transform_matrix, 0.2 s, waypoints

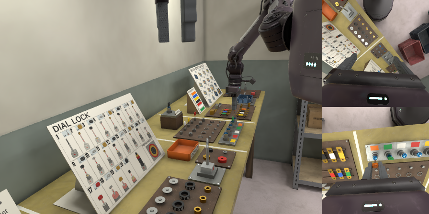R -59 -642 98, 0 0 -100, 69 73 0, 18. L 512 -6 475, 0 0 -100, 0 100 0, 110. Base. Camera 674 413 471, -28 -92 -27, -95 31 -6
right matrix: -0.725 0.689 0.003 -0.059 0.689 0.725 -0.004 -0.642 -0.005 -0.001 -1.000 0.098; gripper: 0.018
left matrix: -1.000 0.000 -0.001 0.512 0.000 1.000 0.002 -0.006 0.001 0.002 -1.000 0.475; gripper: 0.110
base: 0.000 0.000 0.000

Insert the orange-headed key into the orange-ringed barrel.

right matrix: -0.724 0.689 0.000 -0.062 0.689 0.724 -0.005 -0.641 -0.004 -0.004 -1.000 0.096; gripper: 0.000
left matrix: -1.000 0.000 -0.002 0.512 0.000 1.000 0.002 -0.006 0.002 0.002 -1.000 0.475
